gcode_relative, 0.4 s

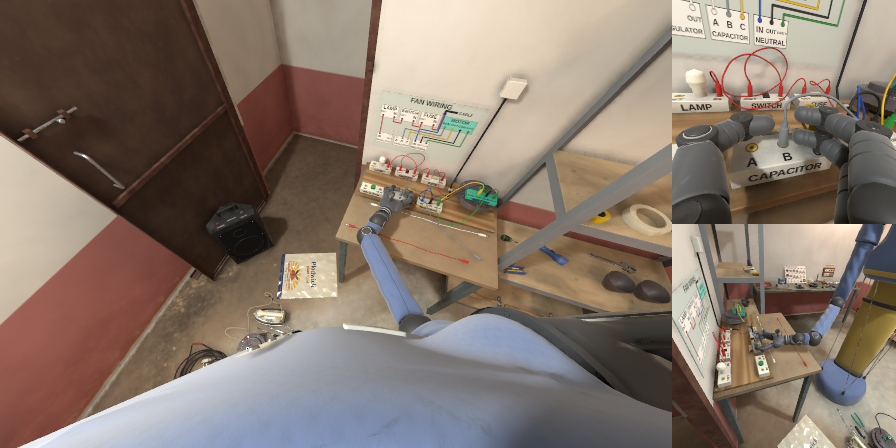R 857 -412 855, 75 -65 -10, -65 -76 4, 21, tips 0 -23 159, 15 21 160, -15 21 160. Base. Camera 124 -10 1735, 53 -4 -84, -8 -100 0

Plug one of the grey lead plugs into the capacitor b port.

G91 G1 X-27.0 Y22.2 Z13.6 A0.0 B0.0 C0.0 S21.3
M100 (middle) 0.0 -1.7 -0.3
